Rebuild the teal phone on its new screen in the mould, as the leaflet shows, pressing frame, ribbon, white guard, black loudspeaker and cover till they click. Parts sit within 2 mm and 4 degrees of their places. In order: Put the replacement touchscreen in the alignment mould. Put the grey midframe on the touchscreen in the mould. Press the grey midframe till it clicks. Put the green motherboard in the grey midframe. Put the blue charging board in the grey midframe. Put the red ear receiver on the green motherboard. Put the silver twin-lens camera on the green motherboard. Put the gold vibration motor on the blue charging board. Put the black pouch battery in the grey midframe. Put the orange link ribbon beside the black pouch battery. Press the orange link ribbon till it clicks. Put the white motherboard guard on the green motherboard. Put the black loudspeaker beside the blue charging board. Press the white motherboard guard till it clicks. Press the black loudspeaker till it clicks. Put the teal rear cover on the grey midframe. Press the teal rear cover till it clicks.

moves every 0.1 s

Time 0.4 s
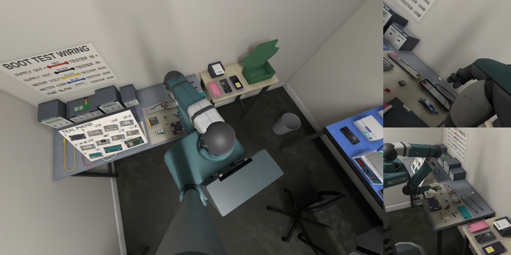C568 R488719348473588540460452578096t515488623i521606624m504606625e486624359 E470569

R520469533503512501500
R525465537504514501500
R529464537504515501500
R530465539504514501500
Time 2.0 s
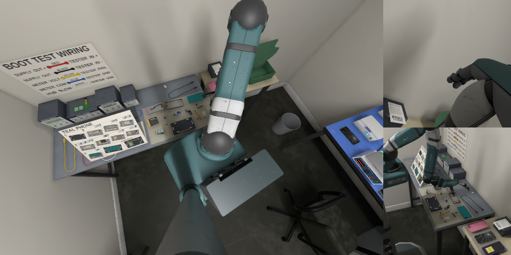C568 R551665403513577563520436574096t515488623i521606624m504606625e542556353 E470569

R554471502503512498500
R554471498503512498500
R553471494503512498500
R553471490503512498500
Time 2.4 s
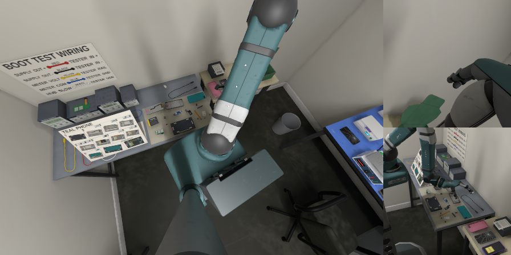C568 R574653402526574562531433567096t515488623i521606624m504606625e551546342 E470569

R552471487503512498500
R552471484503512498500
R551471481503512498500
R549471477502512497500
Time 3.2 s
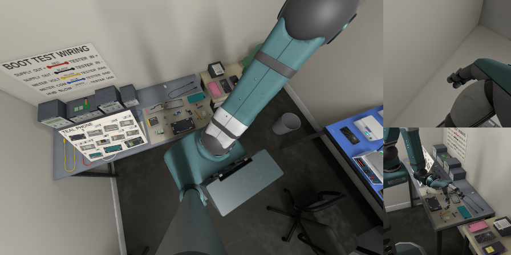C568 R615627384550567554547426548096t515488623i521606624m504606625e555532316 E470569

R545472468502512497500
R545473469501512497500
R544475470501511497500
R537479473501509497500
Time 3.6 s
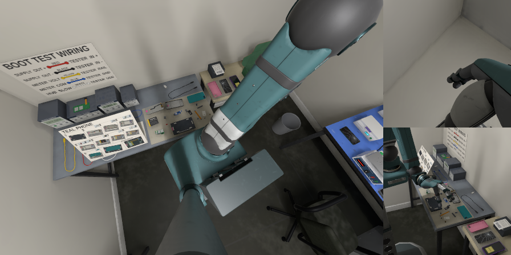C568 R634616371561564547551423538096t515488623i521606624m504606625e554529307 E470569

R527485479500507498500
R517491487500504499500
hold
R502499498
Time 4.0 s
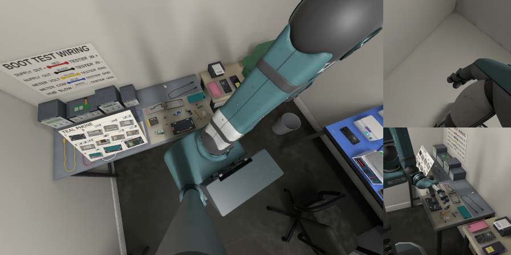C568 R640613367564563543552422535096t515488623i521606624m504606625e554528304 E470569

hold
R500500499500500500500
hold
R500500500
R500502500
R500506500e500506500
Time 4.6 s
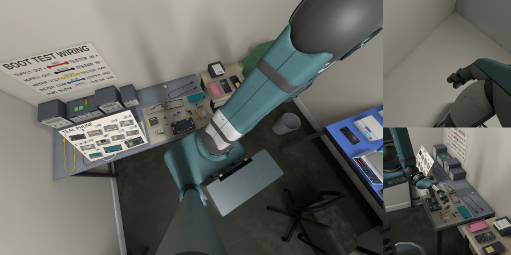C568 R640613367564563543552422535096t515488623i521606624m504606625e554528304 E470569

R500510500e499511500
R500513500e499514499
R500515500e499516500
R500519500e500520500
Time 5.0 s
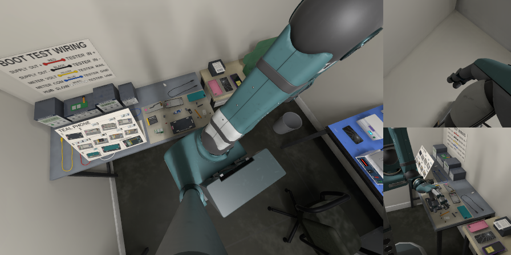C568 R640613367564563543552422535096t515488623i521606624m504606625e554527304 E470569

R500523500e502522501
R500526500e505523503
R500525500e504522503
R500522500e501521501
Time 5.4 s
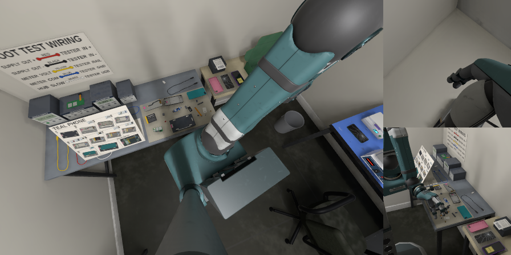C568 R640615367564563543552422535096t515488623i521606624m504606625e555527305 E470569

R500519500e499520500
R500519500e500520500
R500519500e499520500
R500520500e500521500
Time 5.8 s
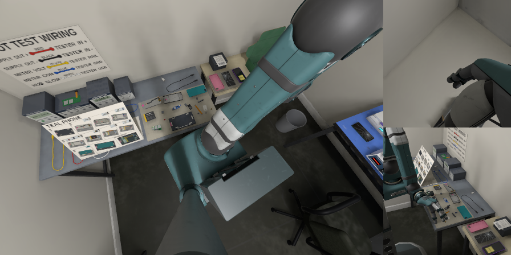C568 R640614367564563543552422535096t515488623i521606624m504606625e555527305 E470569

R500519500e499520500
R500521500e501520500
R500520500e500521500
R500520500e499521499
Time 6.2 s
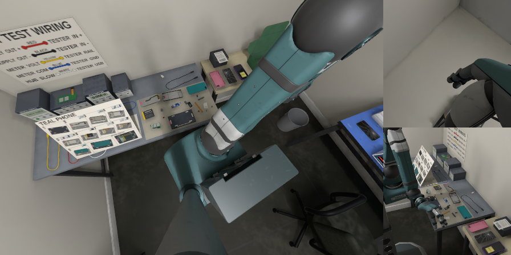C568 R640614367564563543552422535096t515488623i521606624m504606625e555527305 E470569

R500521500e500521500
R500521500e500521500
R500521500e501521500
R500521500e501521500
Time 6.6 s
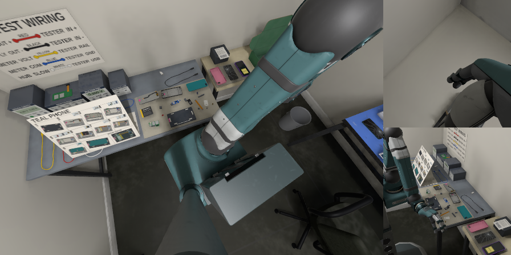C568 R640615367564563543552422535096t515488623i521606624m504606625e555527305 E470569

R500520500e500521500
R500519500e499521499
R500521500e500521500
R500521500e500521500
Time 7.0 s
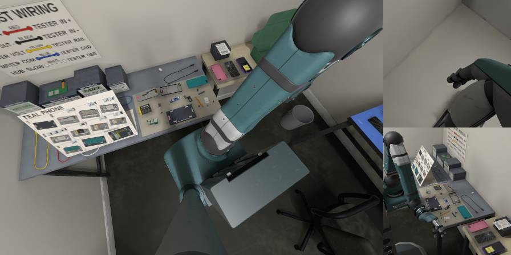C568 R640615367564563543552422535096t515488623i521606624m504606625e555527305 E470569

R500521500e500521500
R500520500e499521500
R499521500e500521500
R500521500e500521500
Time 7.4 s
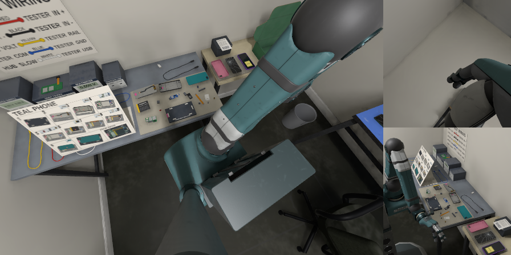C568 R640614367564563543552422535096t515488623i521606624m504606625e555527305 E470569

R500521500e500521500
R500521500e500521500
R500520500e500521500
R500520500e500520500
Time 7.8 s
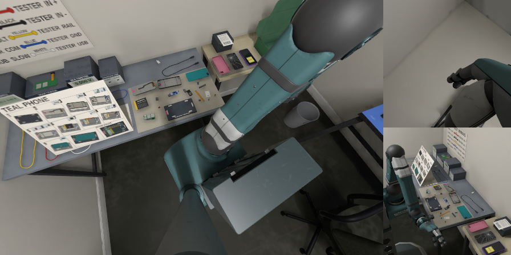C568 R640614367564563543552422535096t515488623i521606624m504606625e555527305 E470569

R500519500e500520500
R500520500e500520500
R500520500e500521500
R500520500e499521500
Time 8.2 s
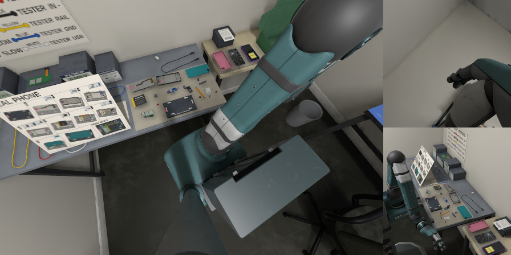C568 R640614367564563543552422535096t515488623i521606624m504606625e555527305 E470569

R500518500e498520498
R500515500e495519497
R500511500e496514498
R500507500e499508499
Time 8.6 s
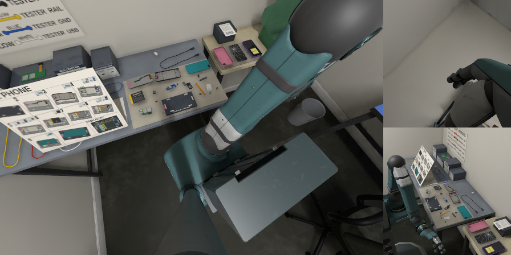C568 R640612367564563543552422535096t515488623i521606624m504606625e554527304 E470569

R500503500
hold
hold
hold
B500500502
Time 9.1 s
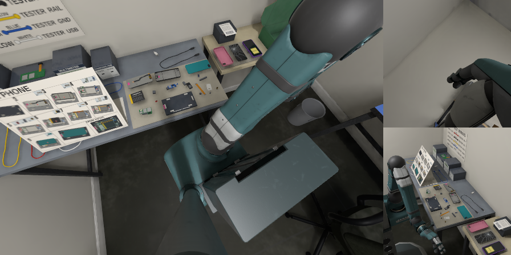C568 R640613367564563543552422535096t515488623i521606624m504606625e554528304 E470569

B500500508
B500500519
B500500530
R499500500 B500500541
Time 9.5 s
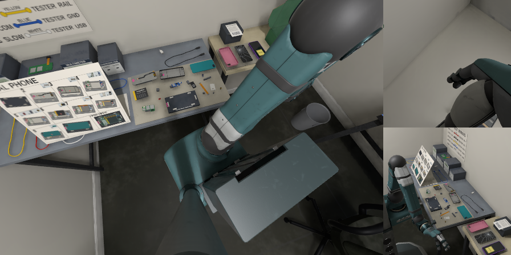C568 R640613367564563543552422535096t515488623i521606624m504606625e554528304 E470569

B500500550
B500500559
R500500501 B500500566
B500500572
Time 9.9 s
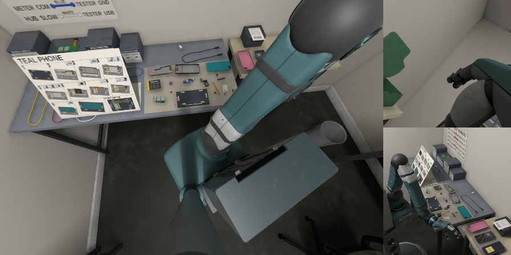C568 R640613367564563544552422535096t515488623i521606624m504606625e554528303 E470569

B500500576
R499500500 B500500579
B500500580
B500500579
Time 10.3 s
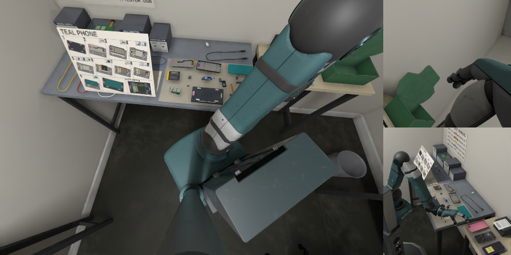C568 R640613367564563544552422536096t515488623i521606624m504606625e554528303 E470569

B500500578
B500500575
B500500569
B500500561
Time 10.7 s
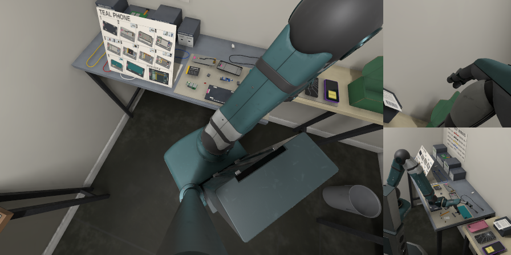C568 R640613367564563544552422536096t515488623i521606624m504606625e554528303 E470569

B500500553
R500500500 B500500545
B500500535
R501500500 B500500524
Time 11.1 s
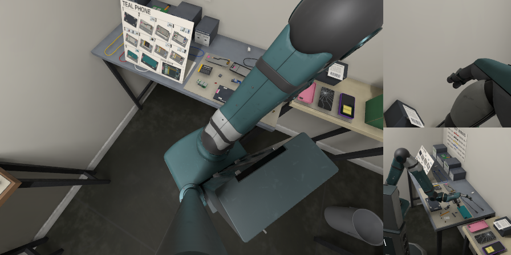C568 R640613367564563544552422535096t515488623i521606624m504606625e554528304 E470569

B500500513
R501500499 B497500507
R500500499 B489500512
R500500499 B478500525
